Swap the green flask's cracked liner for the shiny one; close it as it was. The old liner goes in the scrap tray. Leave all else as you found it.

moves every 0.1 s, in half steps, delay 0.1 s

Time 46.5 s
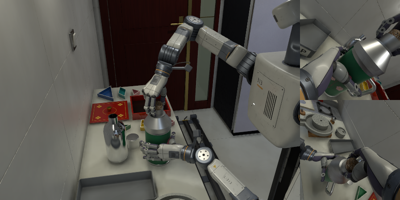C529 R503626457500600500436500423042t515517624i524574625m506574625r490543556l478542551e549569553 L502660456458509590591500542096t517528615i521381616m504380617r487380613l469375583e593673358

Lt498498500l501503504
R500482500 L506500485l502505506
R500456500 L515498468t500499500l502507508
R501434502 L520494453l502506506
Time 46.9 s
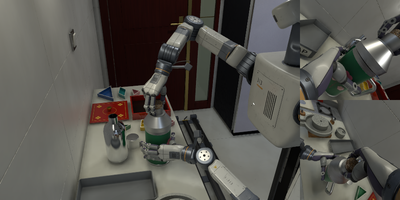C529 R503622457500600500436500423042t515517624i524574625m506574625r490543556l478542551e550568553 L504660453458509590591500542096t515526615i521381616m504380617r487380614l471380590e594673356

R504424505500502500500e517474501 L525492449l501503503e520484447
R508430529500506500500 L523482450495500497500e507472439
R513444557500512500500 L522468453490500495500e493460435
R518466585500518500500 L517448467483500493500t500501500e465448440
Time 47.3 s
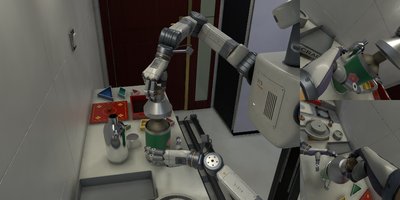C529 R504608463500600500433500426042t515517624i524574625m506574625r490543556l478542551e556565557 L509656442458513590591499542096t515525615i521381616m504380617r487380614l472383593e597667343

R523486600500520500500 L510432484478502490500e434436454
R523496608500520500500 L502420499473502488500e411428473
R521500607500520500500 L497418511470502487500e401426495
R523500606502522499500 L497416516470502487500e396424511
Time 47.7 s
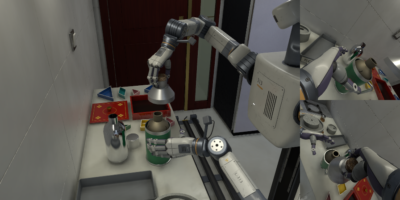C529 R509606486499600499422499437042t515517624i524574625m506574625r490543556l478542551e571574571 L510641441461532586591500541096t515525615i521381616m504380617r487380614l472383593e580653337

R524500604502522499500 L497418516470500487500e400422523
R519498590502518499500 L498424513473500488500e411424530
R514498569501512497500 L498436513478502490500
R509500539501508497500 L498458507485502492500
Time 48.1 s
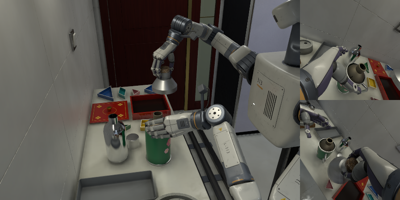C529 R513606505500600500415500448042t515517624i524574625m506574625r490543556l478542551e582586578 L510626444465551578591500541096t515525615i521381616m504380617r487380614l472383593e561638342

R503500514500504500500
R500498500
hold
L500500500
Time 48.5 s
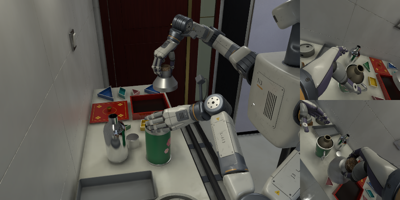C529 R514606506500600500414500449042t515517624i524574625m506574625r490543556l478542551e584588579 L510624444466554577591499541096t515525615i521381616m504380617r487380614l472383593e559635343

Lt500499501i501501501m500501501
Lt500496503i501505504m501503503r500511504l500503503
Lt503492505i502509506m502507505r500551500l501526513
Lt501489506i502511506m502511506r502572476l505563504
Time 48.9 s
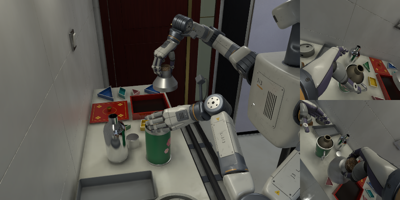C529 R514606506500600500414500449042t515517624i524574625m506574625r490543556l478542551e584588579 L510624444466554577591500541096t515522618i522385620m505383620r487397618l472390598e559635343

Lt503491505i502509505m502510506r503564452l507572474
Lt501494503r503530456l506550457
Lt499497501r501508477l503517463
Ll501501483
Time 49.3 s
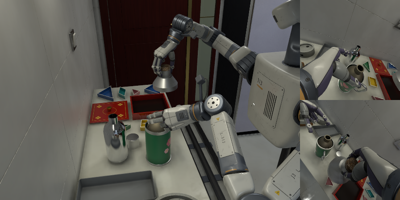C529 R514606506500600500414500449042t515517624i524574625m506574625r490543556l478542551e584588579 L510624444466554577591499541096t517513623i524394624m506393625r490459571l479462566e559635343

Lm500501500r500500498
Lr500499497
Lr500500498l500500499
Lr500500498
hold
Lr500500498
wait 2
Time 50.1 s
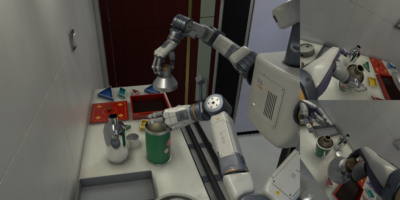C529 R514606506500600500414500449042t515517624i524574625m506574625r490543556l478542551e584588579 L510624444466554577591500541096t516512623i524394624m506394625r490459566l478461560e559635343

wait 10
L493512517t499491502i500506501m500505500
L486524534t499482502i500515501m500512500
L482532546i500515501m500512500
L480532549t500488500i500512500m500512500e486514540
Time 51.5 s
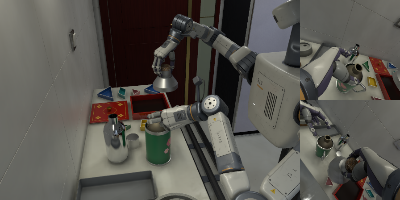C529 R514606506500600500414500449042t515517624i524574625m506574625r490543556l478542551e584588579 L507628450466554577591499541077t515498625i524407625m506404625r490459566l478461560e557638349

L483532546t500491500i500510500m500512500
L484524535t500495500i500505500m500511500
L490516520t500496500i500505500m500505500
Lt500498500i500501500
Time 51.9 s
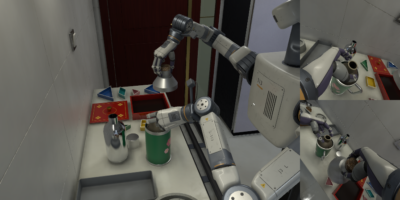C529 R514606506500600500414500449042t515517624i524574625m506574625r490543556l478542551e584588579 L504633457466554577591500541059t515490625i524416625m506416625r490459566l478461560e556641355

Lt501486499i500507500m500505499r500500498l501499498
Lt500496500i500503500m500503500r500501500l501500500
Li500504500m500504500
Lt500497500i500505500m500505500r500500501l500500501
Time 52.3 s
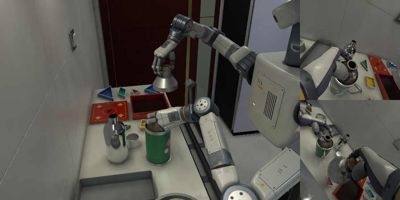C529 R514606506500600500414500449042t515517624i524574625m506574625r490543556l478542551e584588579 L504633457466554577591500541048t515483625i524421625m506419625r490460566l479461559e556641355

Lt500497500m500505500
Lt500496500i500505500m500505500
Lt500496500i500505500m500505500
Lt500496500i500505500m500505500
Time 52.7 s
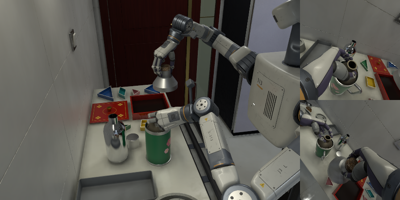C529 R514606506500600500414500449042t515517624i524574625m506574625r490543556l478542551e584588579 L504633457466554577591500541039t515480625i524427626m506426625r490460566l479461560e556641355

Lt500496500i500505500m500505500
Lt500501500i500506500m500505500
L500500500i500503500m500499500
Lt501487498i499504499m500504499r500500499l500500499
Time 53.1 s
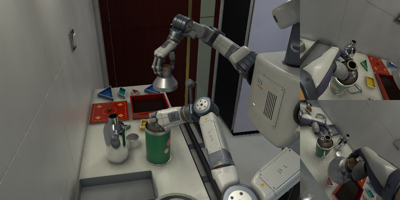C529 R514606506500600500414500449042t515517624i524574625m506574625r490543556l478542551e584588579 L504633457466554577591500541035t515480625i524432626m506430625r490460566l479461560e556641355

Lt502475494i499508498m500508497r500500497l501500497
Lt503469490i498513496m499513495
L500496500m499514495r500500497
L500472500t502471490i498516495m499515494r500500497l501500497
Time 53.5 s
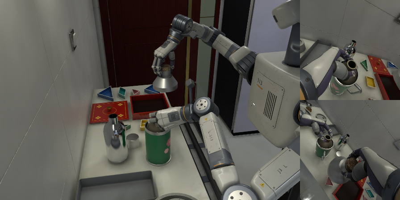C529 R514606506500600500414500449042t515517624i524574625m506574625r490543556l478542551e584588579 L504633457466554577591500541030t515476624i523431626m506429625r490460563l479461557e556641355

L500442500m500515495e478466509
L500414500r500500497e468448513
L503398501r500499497l500500498e464440518
L502394499e465438520
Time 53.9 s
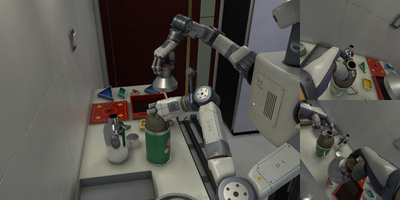C529 R514606506500600500414500449042t515517624i524574625m506574625r490543556l478542551e584588579 L504618457466554577591499541030t514476624i523432625m506429625r490460560l479461554e550632358

L500392500e467434521
L500394500t504471491r500499498l500499498e471432520
L499396496e476426516
L489408480501496502500e486416490
